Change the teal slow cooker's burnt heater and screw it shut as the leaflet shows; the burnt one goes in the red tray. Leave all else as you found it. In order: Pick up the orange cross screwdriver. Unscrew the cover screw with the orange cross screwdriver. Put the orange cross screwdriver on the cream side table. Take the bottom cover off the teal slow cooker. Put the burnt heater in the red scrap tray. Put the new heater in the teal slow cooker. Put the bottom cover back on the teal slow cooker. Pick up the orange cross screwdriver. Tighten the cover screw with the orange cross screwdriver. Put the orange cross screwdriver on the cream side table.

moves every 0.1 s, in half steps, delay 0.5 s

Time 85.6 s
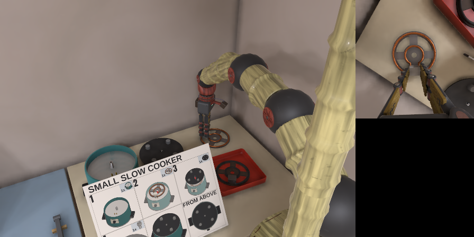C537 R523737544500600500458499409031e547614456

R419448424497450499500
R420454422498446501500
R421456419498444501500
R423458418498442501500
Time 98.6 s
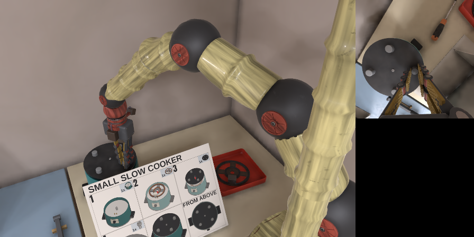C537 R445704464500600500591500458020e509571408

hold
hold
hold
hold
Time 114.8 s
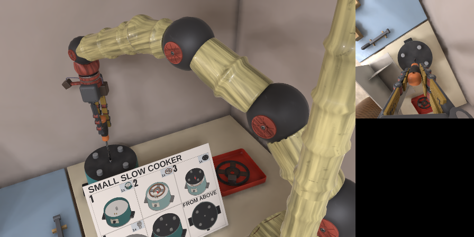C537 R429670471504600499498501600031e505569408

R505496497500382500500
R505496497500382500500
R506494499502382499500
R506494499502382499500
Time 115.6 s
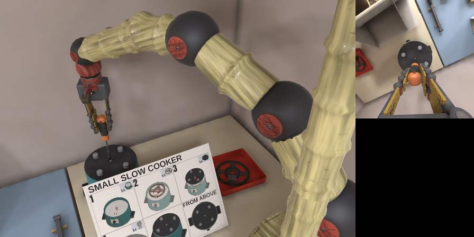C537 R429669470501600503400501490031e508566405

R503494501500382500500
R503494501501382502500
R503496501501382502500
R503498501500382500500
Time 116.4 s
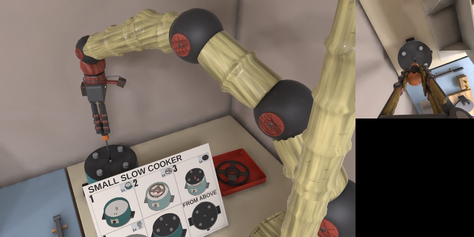C537 R430669471496600500519501402031e509565406

R502498499503388501500
R501506497500428500500
R504512498500480500500
R504508498500542500500
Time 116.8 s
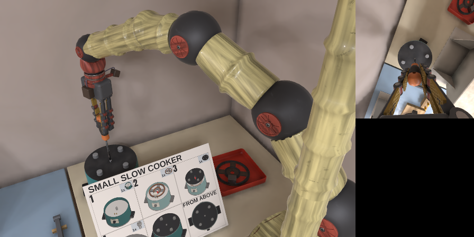C537 R430669472497600497586501448031e508567408

R506506499500588500500
R506506499500614500500
R506504499498620501500
R505504497500620500500
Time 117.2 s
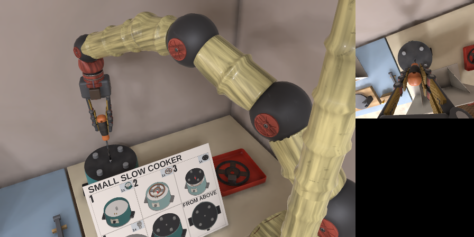C537 R429670472500600496598501518031e507568408

R505504497500620500500
R504504496500620500500
R505504497498620501500
R504504496498620501500
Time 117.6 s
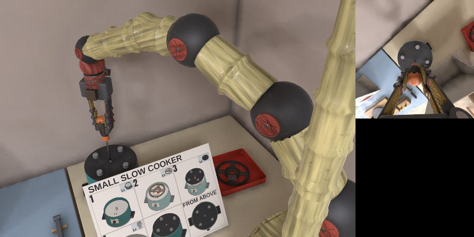C537 R430670472498600497595501470031e508568408

R504504496498620501500
R504504496500620500500
R504504496501620502500
R503504496499622503500
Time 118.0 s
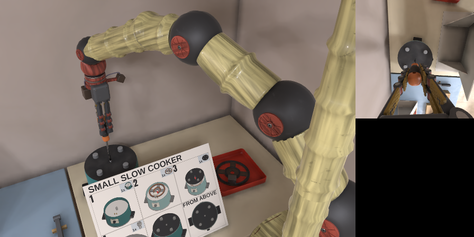C537 R430670471497600500542501409031e509566407

R503504496499622503500
R501504497498620501500
R501504497500620500500
R501504497501620502500
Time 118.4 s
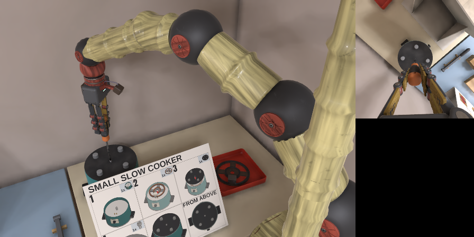C537 R430670471498600502461501408031e509565406

R503504496501620502500
R504504498499620503500
R502504499499620503500
R503504501499620503500
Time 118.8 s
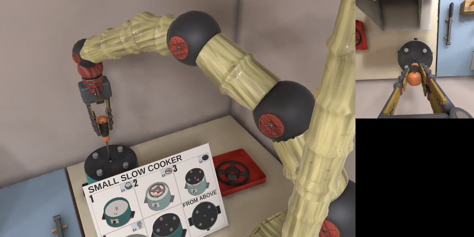C537 R430670471500600503405501468031e507566405

R502504499501620502500
R502504499501620502500
R502504499501612502500
R504502500501574502500
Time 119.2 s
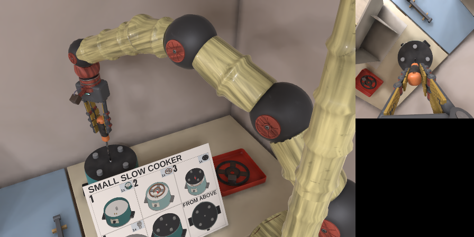C537 R429671471503600503412501548031e506568406

R504502500501532502500
hold
hold
R504494498
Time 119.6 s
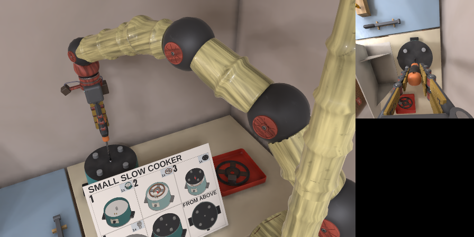C537 R429671471504600500477501597031e505570407

R504488498500494500500
R504486498500454500500
R503488496500412500500
R504492496500388500500
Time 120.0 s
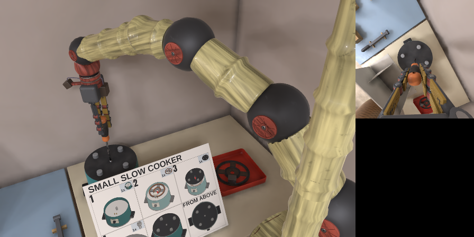C537 R429671471503600498509501600031e505570408

R504496496500382500500
R505496497500382500500
R505496497500382500500
R505494497500382500500
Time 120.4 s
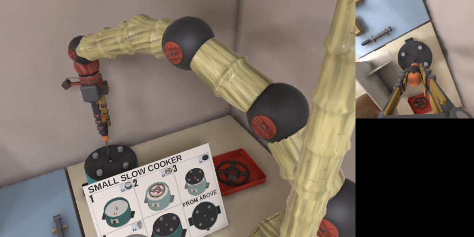C537 R429670471504600499489501599031e505569408

R506496499500382500500
R506496499500382500500
R504494500501382502500
R504494500500382500500
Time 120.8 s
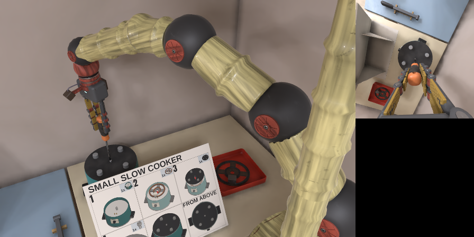C537 R429669471503600502419501559031e506568406

R506496499500382500500
R505496502500382500500
R505496502500382500500
R504496500500382500500
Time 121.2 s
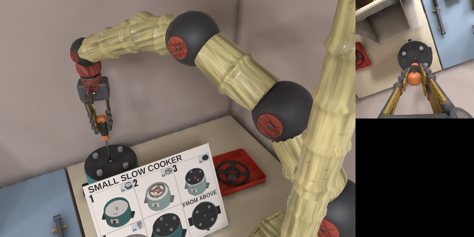C537 R430669470500600503402501480031e507566405

R503496501501382502500
R503496501501382502500
R503496501502382499500
R503496501502382499500
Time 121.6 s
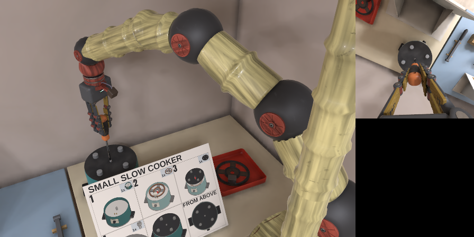C537 R430669471497600502449501414031e509565405

R503496501500382500500
R503494501500382500500
R503494501501382502500
R502496499501382502500
